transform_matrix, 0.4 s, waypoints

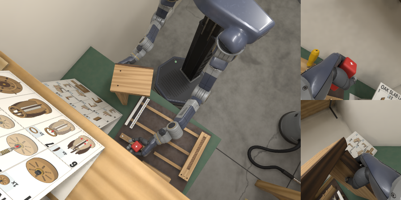R 548 -21 1067, 62 71 -32, 76 -65 3, 22, tips 15 25 125, 21 62 125, 4 62 125, -13 61 122, -28 60 109. L 712 309 1108, 67 -70 -25, -72 -69 0, 11, tips 15 -27 122, 21 -59 123, 5 -48 123, -12 -53 121, -27 -69 108. Base. Camera 632 376 2103, -14 -20 -97, -82 57 0
right matrix: 0.188 0.762 0.620 0.548 0.266 -0.647 0.715 -0.021 0.946 0.030 -0.324 1.067; gripper: 0.022; thumb: 0.015 0.025 0.125; index: 0.021 0.062 0.125; middle: 0.004 0.062 0.125; ring: -0.013 0.061 0.122; little: -0.028 0.060 0.109
left matrix: 0.174 -0.720 0.672 0.712 -0.181 -0.694 -0.697 0.309 0.968 0.000 -0.251 1.108; gripper: 0.011; thumb: 0.015 -0.027 0.122; index: 0.021 -0.059 0.123; middle: 0.005 -0.048 0.123; ring: -0.012 -0.053 0.121; little: -0.027 -0.069 0.108
base: 0.000 0.000 0.000

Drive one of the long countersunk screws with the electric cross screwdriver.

right matrix: 0.184 0.766 0.616 0.548 0.267 -0.642 0.719 -0.021 0.946 0.032 -0.322 1.068; gripper: 0.007; thumb: 0.021 0.064 0.108; index: 0.020 0.043 0.118; middle: 0.004 0.054 0.122; ring: -0.013 0.057 0.121; little: -0.027 0.058 0.109
left matrix: 0.177 -0.717 0.674 0.712 -0.187 -0.697 -0.692 0.309 0.966 -0.004 -0.257 1.113; gripper: 0.000; thumb: 0.016 -0.050 0.117; index: 0.021 -0.052 0.121; middle: 0.005 -0.047 0.122; ring: -0.012 -0.049 0.119; little: -0.026 -0.066 0.108
